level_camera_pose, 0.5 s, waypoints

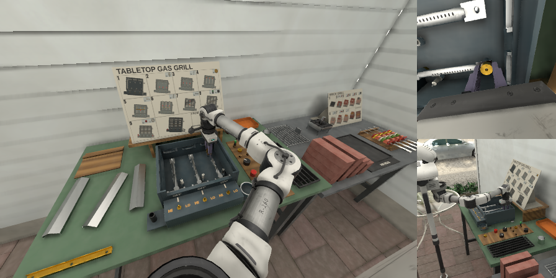R 0 511 562, 0 100 0, -38 0 93, 26. Base. Head -19 38. Camera 1443, 0 62 79, 100 0 0
R500628391500600500462500593026 B500500500 E500500

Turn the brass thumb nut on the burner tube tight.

R500628391500600500572500569000
